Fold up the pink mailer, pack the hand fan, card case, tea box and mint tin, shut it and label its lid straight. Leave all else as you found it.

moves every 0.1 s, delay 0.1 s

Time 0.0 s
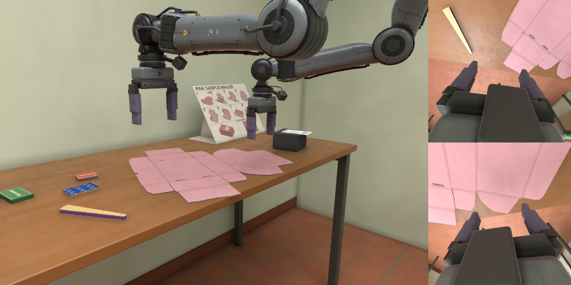C513 R541550509500600500571500570094e623480473 L465528447500600500571500570094e535480390

hold
R499499500
R494496501501499501500
R486491502504497503500
R477484502506495505500
R468478501508493507500
R461473499509490509500e492495518
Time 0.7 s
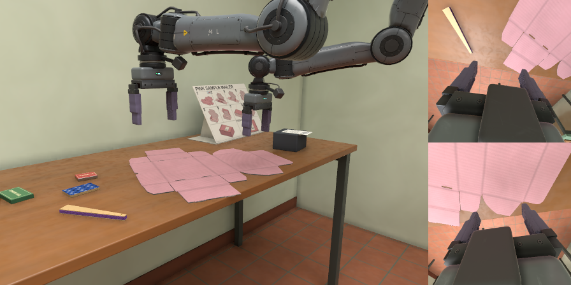C513 R534545510494600507567499574094e621479476 L465528447500600500571500570094e535480390

R457469494510488510500e491493522
R456466489511487511500e490492522
R455465482511485512500e489490523
R459466475510482511500e489488526
R466469469509481510500e489486527
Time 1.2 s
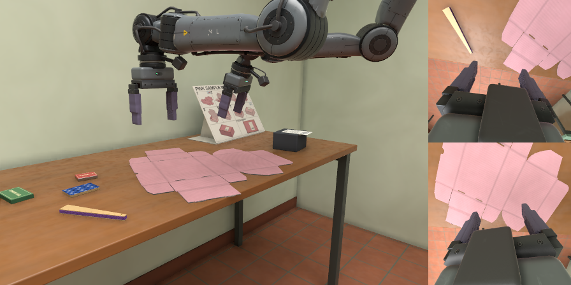C513 R510527503470593522547494588094e615474489 L465528447500600500571500570094e535480390

R474476463508480509500e490485528
R485485460507479507500e491483529
R497494461506479504500e492481529
R505499464503479502500e491477531
R512503469499480500500e489472533
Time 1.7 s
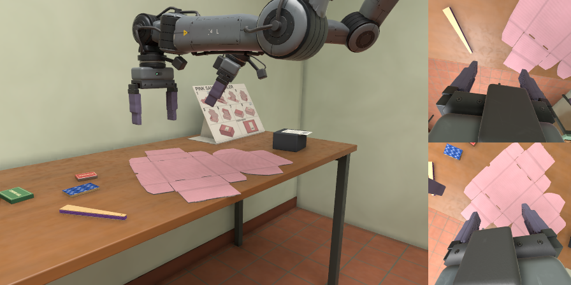C513 R501518482450585519511485598094e609464506 L465528447500600500571500570094e535480390

R524508477496483495500e489468534
R537514489495487490500e491466532
R548517502496491485500e493466529
R555518513498494482500e495467526
R557516521499498481500e496469522
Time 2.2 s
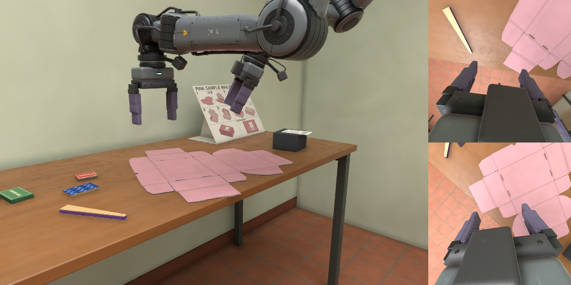C513 R520524476462592502484491598094e605446523 L465528447500600500571500570094e535480390

R556512526501501481500e497471518
R551508529502503482500e498475514
R544504527503504484500e498478511
R535501523503504487500e498483508
R525500516502503491500e499488506
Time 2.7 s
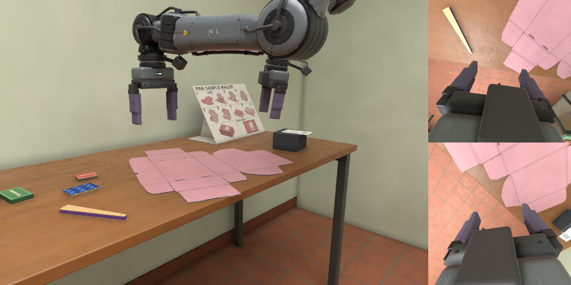C513 R547529490492599507485492599094e605433531 L465528447500600500571500570094e535480390

R514500508501501495500
hold
hold
hold
hold
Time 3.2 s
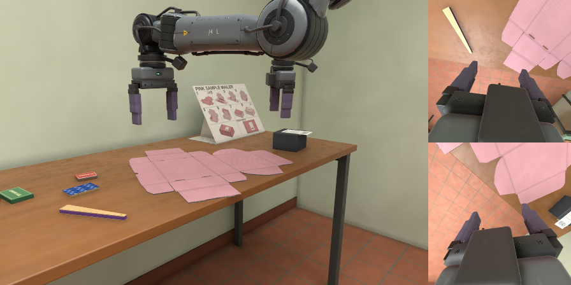C513 R553529494499600508486492599094e605431532 L465528447500600500571500570094e535480390

hold
L500500503
L499499509501501502500
L498498518502501504500
L498498527502502506500
L498497537503503508500
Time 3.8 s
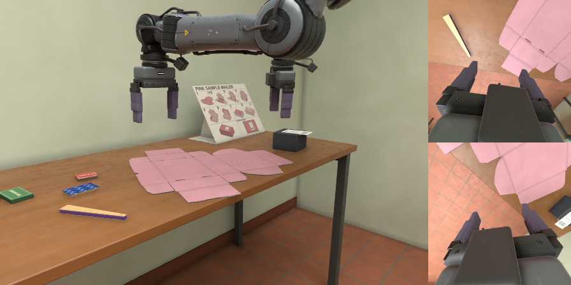C513 R552529493499600508486492599094e605431531 L464527455494600502573503569094e533479392

L500495545506503510500
L503494553508504511500
L508492561509505511500e489494512
L514491568511506511500e486492512
L521492570513508510500e488491514
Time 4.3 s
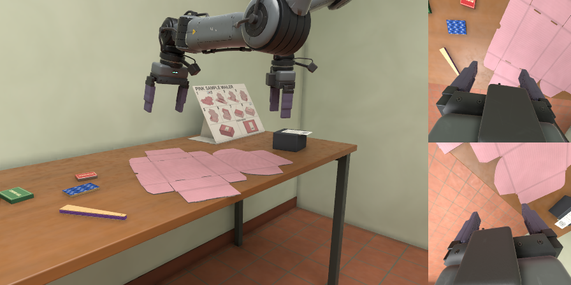C513 R552529493499600508486492599094e605431531 L467523486475595517577509563094e527476399

R501500500 L531494571515509507500e489491515
L540495570516510505500e488490515
L548495566516512502500e487488516
L556494561515513499500e486486519
L562491555513514497500e486483521
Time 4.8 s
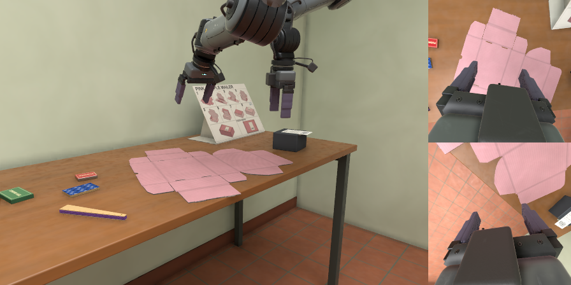C513 R553529493499600508486492599094e605432532 L489520523474584548588500548094e520469409

L565488547510515495500e485479524
L564489537507516494500e485476525
L560495524503515494500e486475525
L552502511499513494500e487473524
L541508499495512494500e488472523
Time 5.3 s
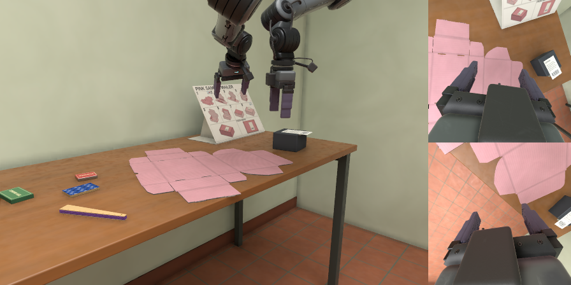C513 R553529493499600508486492599094e605431532 L522517541496580560597488523094e512456422

L528513490491509495500e489472521
L515517482489506497500e489472519
L503517477487503498500e491472517
L491516474486500499500e493474515
L483513473486498500500e493475514
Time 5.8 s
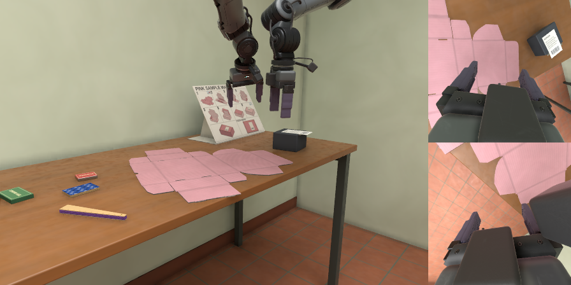C513 R553529494499600508486492599094e605431531 L528526531505590543598486517094e506441432

L478510473486496502500e495477512
L474506475487495503500e497480511
L474504478489494503500e497482509
L476502481491494503500e498485507
L480500485493495503500e498488504
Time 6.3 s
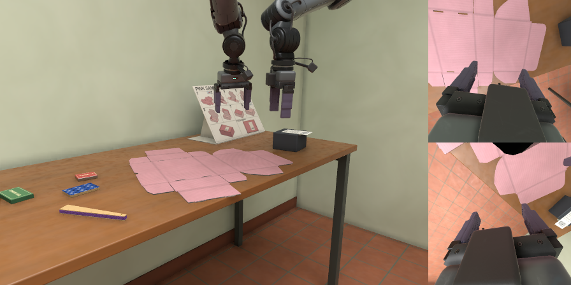C513 R553529493499600508486492599094e605431532 L515529518498597522596495529094e504431436

L484499489495496502500e498491503
L490500493496498501500
L496499497498499501500
L500500499
hold
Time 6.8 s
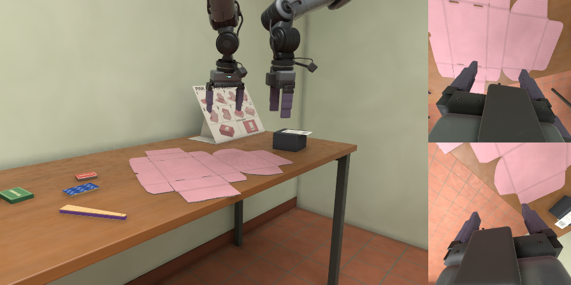C513 R553529493499600508486492599094e605431532 L510529515495598516594499533094e503428437

hold
hold
B502501507
B508503521
B514506539
B519509552
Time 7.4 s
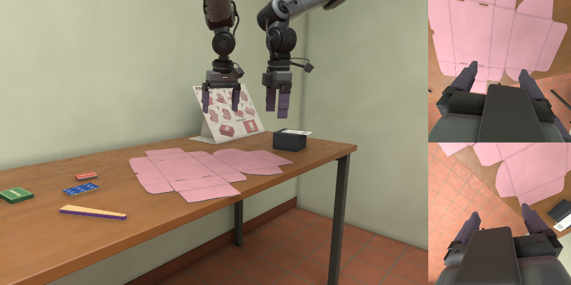C513 R545529492498600508480492598094e594431533 L501529510494598516592499539094e499428432

B521510559
B520510558
B517508551
B513506538
B507503520
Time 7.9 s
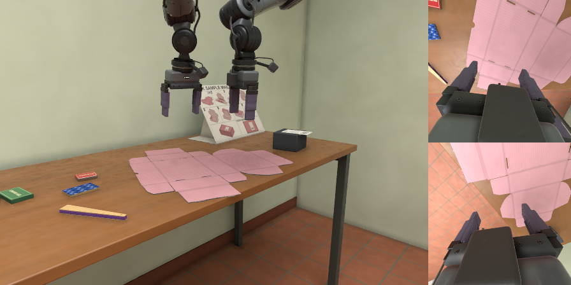C513 R519529481497600508461492592094e560431531 L472529490491598515583500556094e486428414

hold
hold
hold
hold
hold
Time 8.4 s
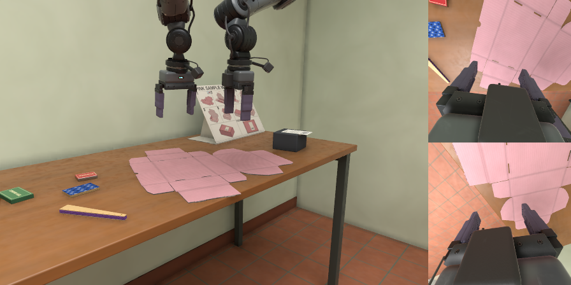C513 R518529480497600508460492591094e558431531 L472529489491598514582499557094e486428413

hold
R500501500 L500501500
R500505500e500505500 L500505500e500505500
R500512500e500513500 L500513500e500513500
R501520500e500520500 L501520500e500520500
R500525500e500523499 L501525500e501523501
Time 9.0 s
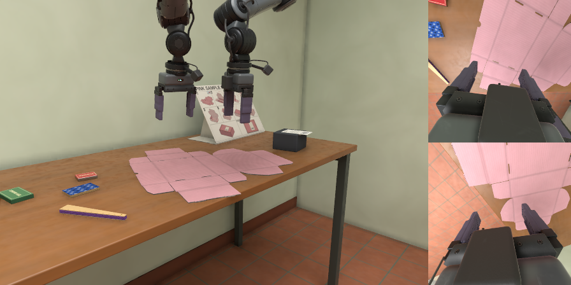C513 R518533480497600508460492591094e558437531 L472533489491598514582499557094e486434413

R500526500e500524499 L500526500e502524501
R500523500e500522499 L500523500e501522500
R500521500e500521500 L500520500e500520500
R500520500e500520500 L499519500e500520500
R500518500e500519500 L500518500e499519499
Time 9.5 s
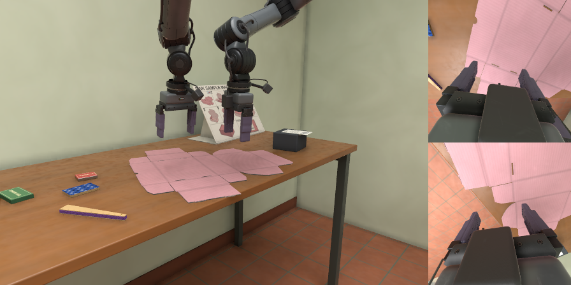C513 R518546480497600508460492591094e559449531 L472546489491598514582499557094e487446414

R500512500e499515501 L500512500e497515498
Re499507501
hold
hold
hold
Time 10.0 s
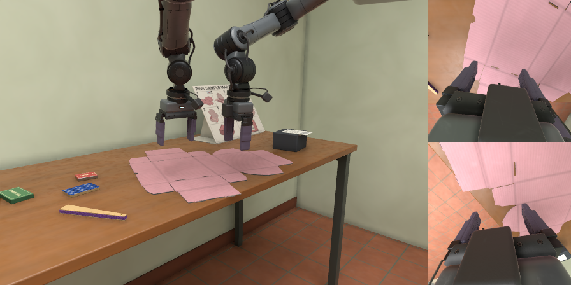C513 R518550481497600508460492591094e558453531 L472550489490598515582500557094e486450413

hold
R500518500500500500460 L501515500505500503460
R500537501500500500460 L501528501511500507460
R503544499500501500460 L503534498513500508460
R502539500 L503532501513501508500
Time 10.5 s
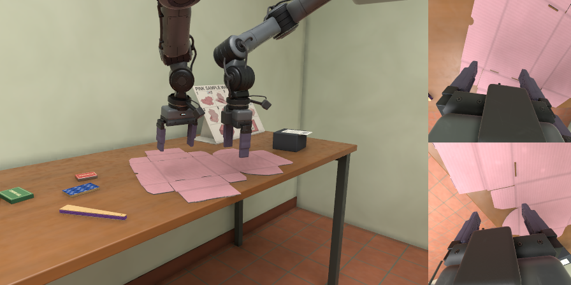C513 R518561481497600508460492591094e559459528 L472558490484596524582499557094e485457406

R500524502 L501531502514501508500e502521482
L501530501513500508460e505520486
R500500500500500500460 L501524499508500505460
L501516500503500502460
L500510501501500500460
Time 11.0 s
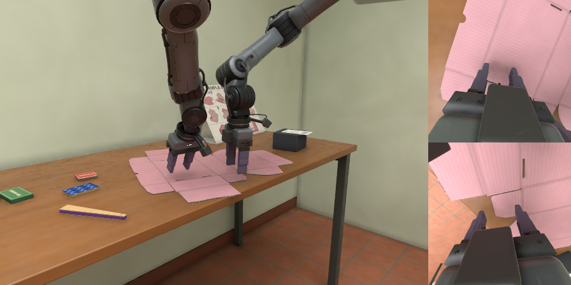C513 R519569481497600508461492592051e560462526 L473573490473587542583498556033e488466401

L500508500
L500507499
L500507500
hold
hold
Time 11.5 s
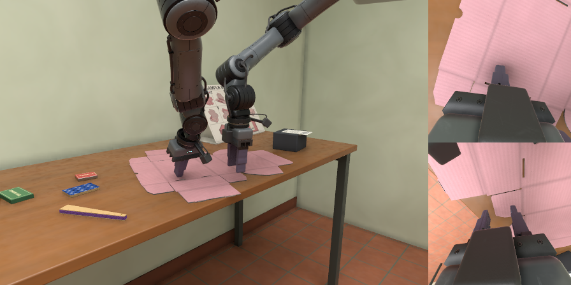C513 R519569481497600508461491592047e560462526 L473576490474587542583498556000e490468402

L500504500
hold
R501504500
R501510500
R501514500
R501515501
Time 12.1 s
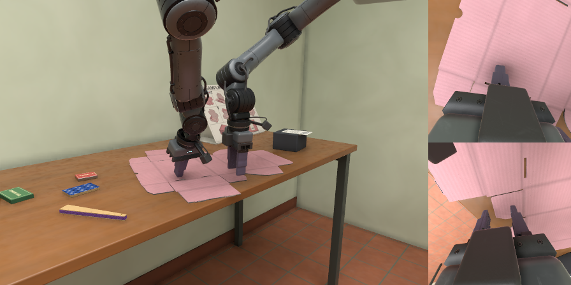C513 R519573481497600508461492592047e560464525 L473576490474587542583498556000e490468402

R501514502e499504495
R500511501e498502496
R498507503
R497503508
R497500509
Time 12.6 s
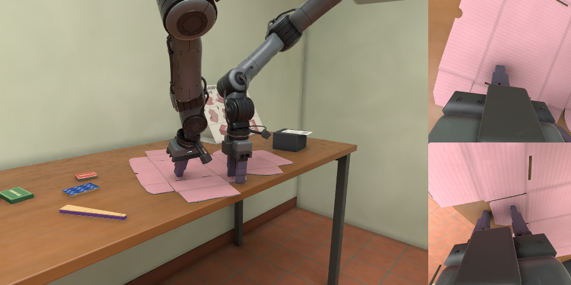C513 R518578482497600508461492592048e560466523 L473576490474587542583498556000e490468402

hold
R500499502
hold
R500498501
R500497501
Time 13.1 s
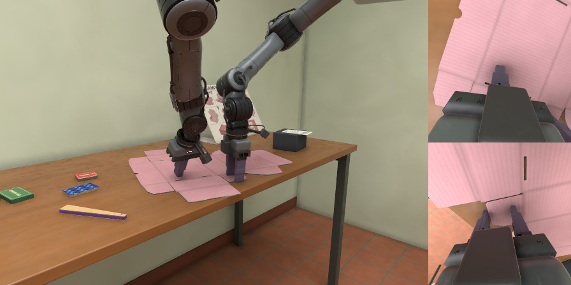C513 R518578484497600508461492592047e560465524 L473576490473587542583498556000e490468402

R500494501
R499491501502500501500
R499487503504500502500
R498482505505500502500
R498480508506500502500
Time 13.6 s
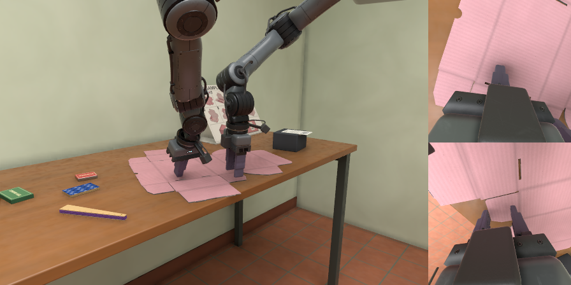C513 R517571485494599513461486591047e560462526 L473576490473587542583498556000e490468402

R497482508507500503500
R500488501509501503500
R505495488510501504500
R507507482510500504500e486511475
R506522486510499503500e489516471
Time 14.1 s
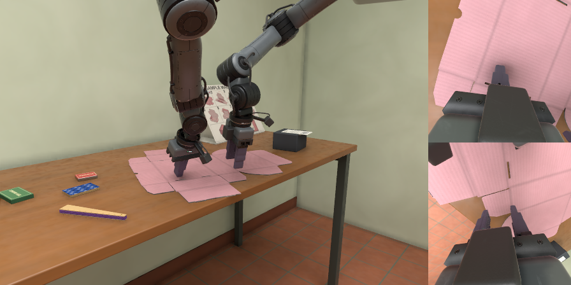C513 R518567483488595529463469588047e556463520 L473576490473587542583498556000e490468402

R502525495507500502500e495515477
R499515504503500501500
R496498513
R494480517
R492472520
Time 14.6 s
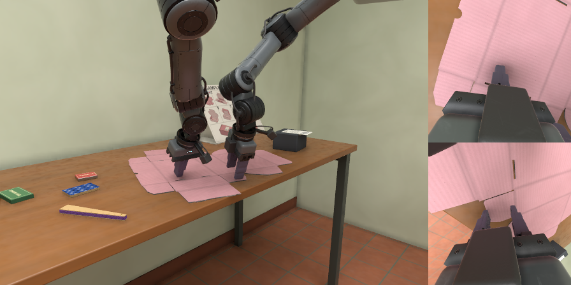C513 R517570486485593535464462585047e555464518 L473576490473587542583498556000e490468402

R490473525
R488482530
R487495535e505485517
R487506535e504490512
R487513531
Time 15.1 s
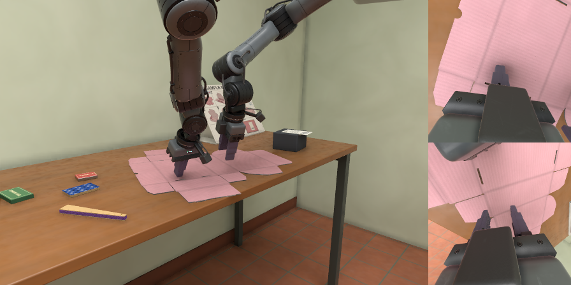C513 R510563503486593535463463585047e557456527 L473576490473587542583498556000e490468402

R490517525
R494519518
R496517511
R498512506
R499507504
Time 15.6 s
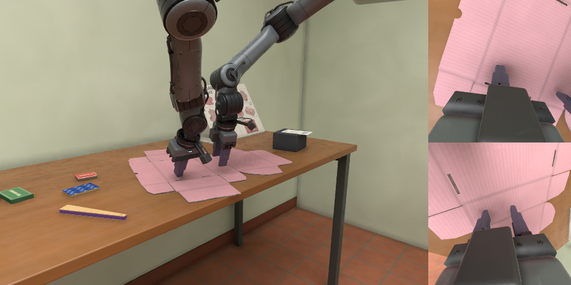C513 R506572512486593534463463585047e558459527 L473576490473587542583498556000e490468402

R499504504
R500496500498500500500
R503484494495500498500
R508478483490500496500
R515482466486500494500e505491510
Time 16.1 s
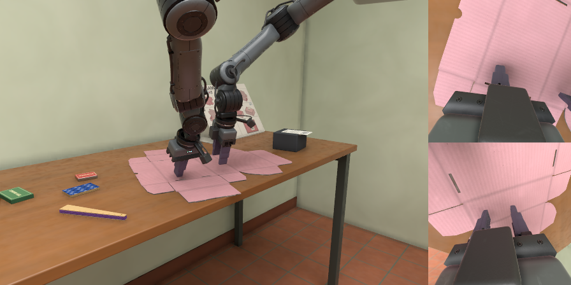C513 R507567509488596527462471588047e560456531 L473576490474587542583498556000e490468402

R518496462484500493473e505499505
R515515469483500493500e506509500
R511524482486500494467e505513496
R505522493491500496500e503511495
R501514499e501507496
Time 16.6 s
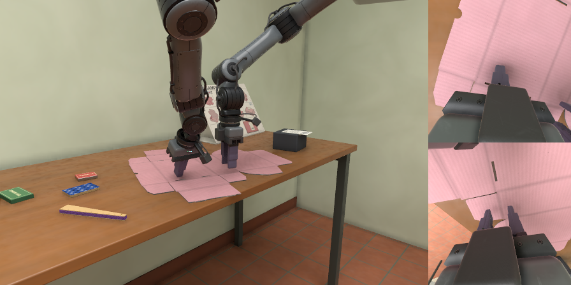C513 R514573495500600501461498592022e562460530 L473576490473587542583498556000e490468402

R501506500498500500500
hold
hold
R501500500500500500486
hold
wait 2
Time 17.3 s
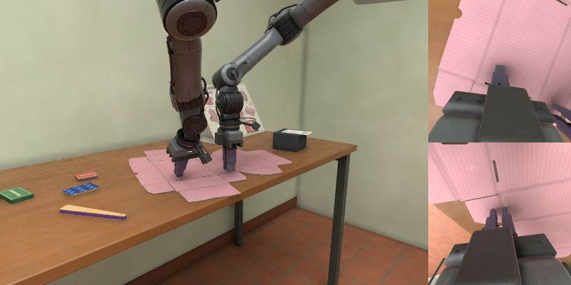C513 R514575495500600500461500592014e563460530 L473576490473587542583498556000e490468402

hold
hold
hold
hold
R503500491502500500540
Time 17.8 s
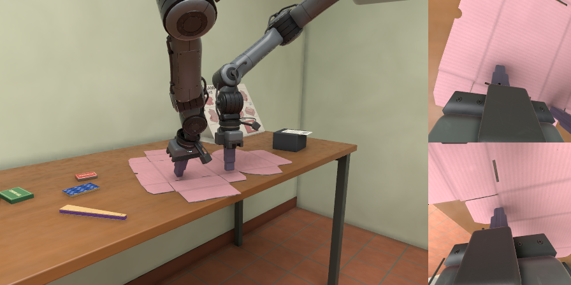C513 R514575495500600500461500592000e563460530 L473576490473587542583498556000e490468402

R506499482503500501540 L501505500
R507499477503500501540
R507499479504500501540
R506499478504499502540
R507499480503499502538
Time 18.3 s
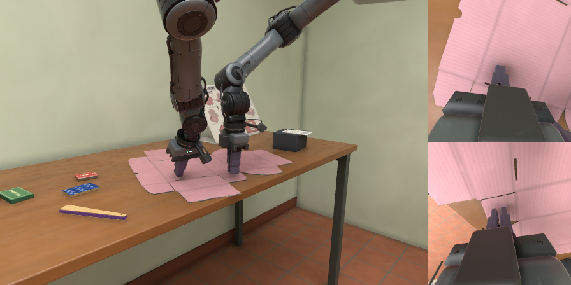C513 R517574484497600506460493591023e561463526 L473576490473587542583498556000e490468402

R504504489502500501500
R502510498
R501511501
R500508501
R500504501
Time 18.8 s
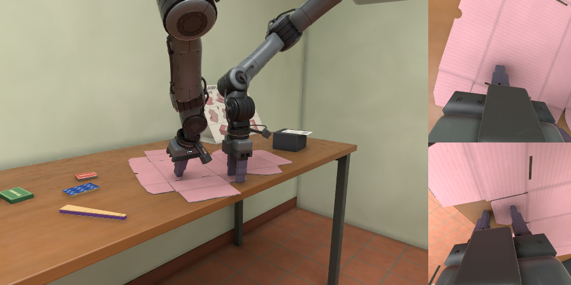C513 R518578481496600508460491591047e560466523 L473576490473587542583498556000e490468402

hold
hold
R498501506e497497500
R496501511
R496501511
hold
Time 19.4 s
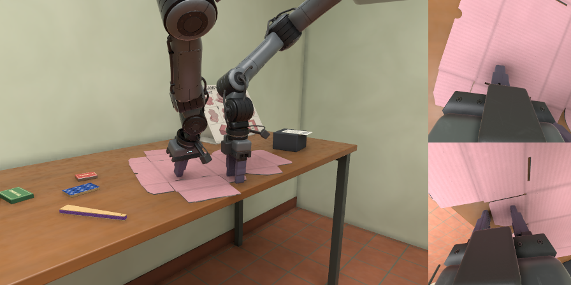C513 R517578484497600507460492591047e560465524 L473576490473587542583498556000e490468402

R500500502501500500500
R500499503
R500498502
R500496502
R499493501501500501500
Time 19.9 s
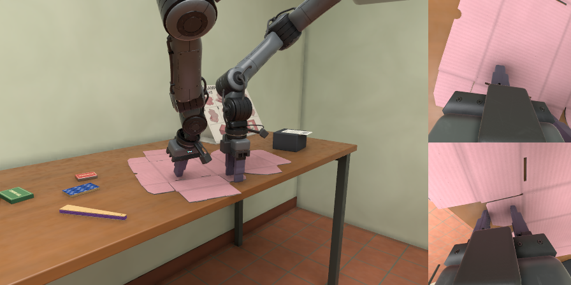C513 R517578484497600508460492591047e560464524 L473576490473587542583498556000e490468402

R499489502502500501500
R498484505504500502500
R497481507506500503500
R497481509508501503500
R499484506508501503500 L501506499500500500500
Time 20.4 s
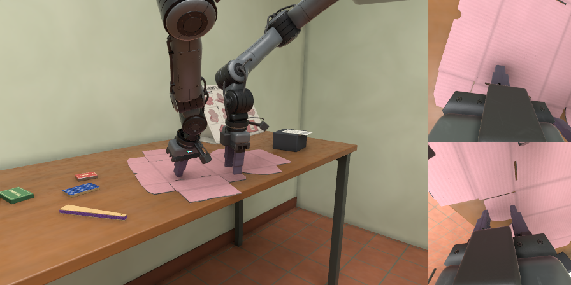C513 R516570487493599515461483590047e559461526 L473576490473587542583498556000e490468402

R503490494509500503500
R508499483510499504500
R508515482510500504500e488515472
R505526490509500503500e491517471
R501521500505500502500e497511484
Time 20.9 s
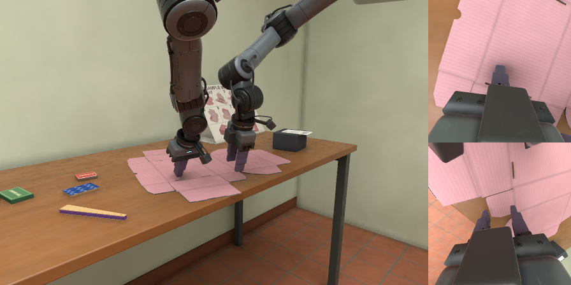C513 R518570482486594532463465586047e554466516 L473576490473587542582498557000e490468402

R498508509
R494489516
R493475518
R491472522
R489477527
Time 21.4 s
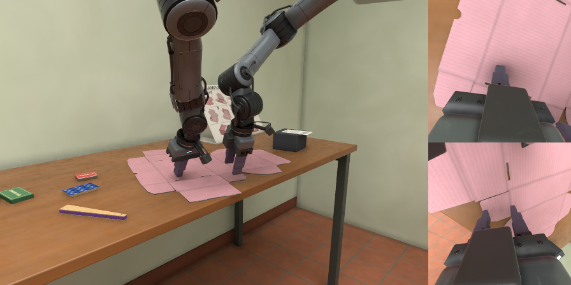C513 R515567489485593534463462585047e555461522 L473576490473587542582498557000e490468402

R487488532
R486500535e504488514
R488510533e503493508
R489515528
R493519521
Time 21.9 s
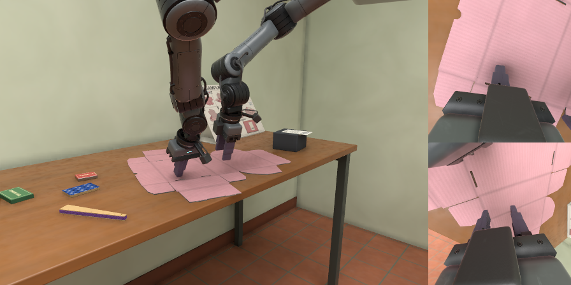C513 R508565506485593534463463585047e557456528 L473576490473587542582498557000e490468402

R495519514
R497514508
R498510506
R499506504
R500501501
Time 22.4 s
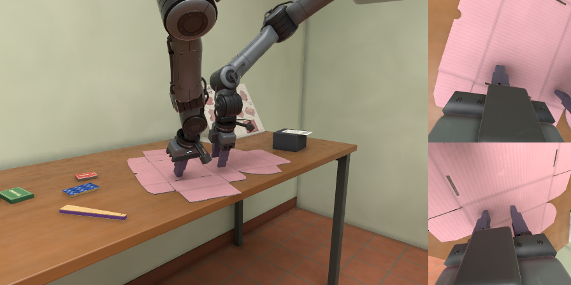C513 R505573513485593534463463585047e558459526 L473576490473587542582498557000e490468402

R502490497497500498500
R505479490492500497500
R512479475488500495500
R519488462485500493473e504494508
R517506464483500493500
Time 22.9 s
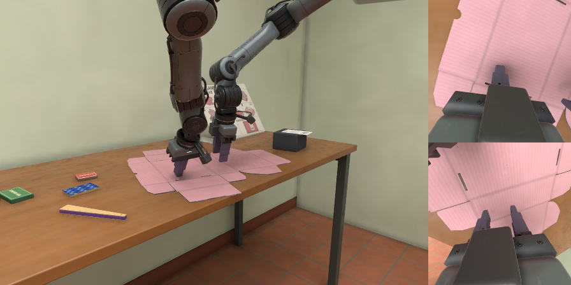C513 R509566505491597521461477589047e560455531 L473576490473587542582498557000e490468402

R513521476484500493467
R509524488489500495500
R504519495493500498500
R502510500
hold
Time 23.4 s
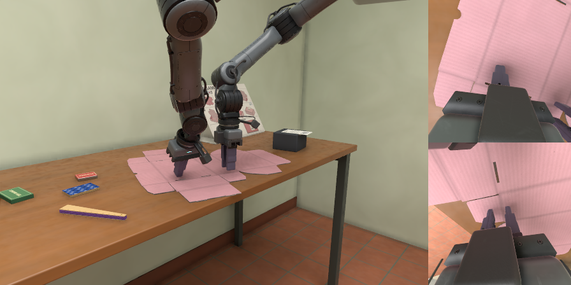C513 R514575496500600500460500592014e562460530 L473576490473587542582498557000e490468402

hold
R500500500500500500486
hold
hold
hold
